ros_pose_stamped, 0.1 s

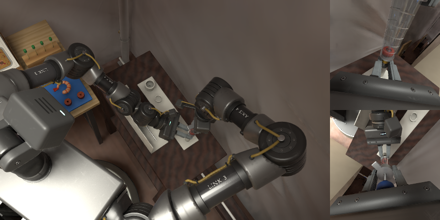R 475 -238 211, 0 0 -100, 88 48 0, 41. L 474 -234 83, 30 -88 -37, -95 -32 0, 17. Base. Camera 70 -240 1248, 35 12 -93, 55 -83 10
right_pose: {position: {x: 0.4753, y: -0.2379, z: 0.2109}, orientation: {x: 0.509, y: 0.861, z: 0.000, w: 0.002}}
right_gripper: {position: 0.0412}
left_pose: {position: {x: 0.4742, y: -0.2341, z: 0.0831}, orientation: {x: 0.673, y: -0.484, z: 0.455, w: 0.325}}
left_gripper: {position: 0.0171}
base: {forward: 0.0000, left: 0.0000, turn_left: 0.000}

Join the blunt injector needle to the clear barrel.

right_pose: {position: {x: 0.4764, y: -0.2373, z: 0.2077}, orientation: {x: 0.702, y: 0.712, z: 0.000, w: 0.002}}
right_gripper: {position: 0.0313}
left_pose: {position: {x: 0.4746, y: -0.2339, z: 0.0832}, orientation: {x: 0.673, y: -0.484, z: 0.455, w: 0.325}}
left_gripper: {position: 0.0000}
